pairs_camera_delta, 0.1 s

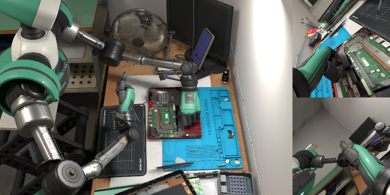R -128 -51 1551, -69 -55 48, 68 -71 17, 0, tips 54 100 77, 23 46 56, 5 45 53, -13 42 46, -29 41 43. L 157 99 1697, 5 72 69, 3 -69 72, 1, tips 18 -35 106, 18 -59 108, 7 -43 74, -10 -40 66, -21 -39 59. Base. Camera 1246, -6 -73 -68

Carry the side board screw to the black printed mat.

R: position x=-24 y=+0 z=+10 rotation rx=+0.2 ry=+2.4 rz=-2.6 thumb thumb_x=+1 thumb_y=+0 thumb_z=+0 index index_x=+0 index_y=+2 index_z=-1 middle middle_x=+0 middle_y=+3 middle_z=-1 ring ring_x=+0 ring_y=+2 ring_z=-1 little little_x=+0 little_y=+1 little_z=+0 | L: position x=+0 y=+4 z=+5 rotation rx=+0.5 ry=-0.2 rz=+0.1 grip=+3 index index_x=-2 index_y=-4 index_z=+4 middle middle_x=+0 middle_y=+0 middle_z=+1 ring ring_x=+0 ring_y=+0 ring_z=+0 little little_x=+1 little_y=+1 little_z=-1 | base forward=+0 left=+0 turn_left=+0.0
